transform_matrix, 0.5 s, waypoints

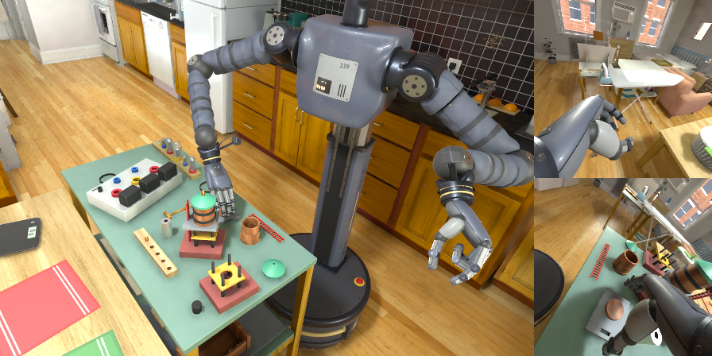R 378 -204 795, 0 0 -100, 40 92 0, 96, tips 15 -15 122, 21 108 123, 4 109 124, -12 110 120, -28 107 100. L 499 461 1056, 72 -15 -68, -21 -98 0, 15, tips 15 -26 124, 15 -68 125, 6 -44 74, -10 -40 66, -22 -40 60. Base. Camera 1061 444 1547, -67 -47 -57, -60 80 6
right matrix: -0.915 0.403 0.002 0.378 0.403 0.915 0.000 -0.204 -0.001 0.001 -1.000 0.795; gripper: 0.096; thumb: 0.015 -0.015 0.122; index: 0.021 0.108 0.123; middle: 0.004 0.109 0.124; ring: -0.012 0.110 0.120; little: -0.028 0.107 0.100
left matrix: 0.665 -0.212 0.716 0.499 -0.145 -0.977 -0.154 0.461 0.733 -0.001 -0.680 1.056; gripper: 0.015; thumb: 0.015 -0.026 0.124; index: 0.015 -0.068 0.125; middle: 0.006 -0.044 0.074; ring: -0.010 -0.040 0.066; little: -0.022 -0.040 0.060
base: 0.000 0.000 0.000

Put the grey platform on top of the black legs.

right matrix: -0.919 0.395 0.002 0.378 0.395 0.919 0.000 -0.206 -0.002 0.001 -1.000 0.758
left matrix: 0.665 -0.212 0.716 0.499 -0.145 -0.977 -0.155 0.461 0.733 -0.001 -0.680 1.056; middle: 0.006 -0.043 0.075; little: -0.021 -0.040 0.060
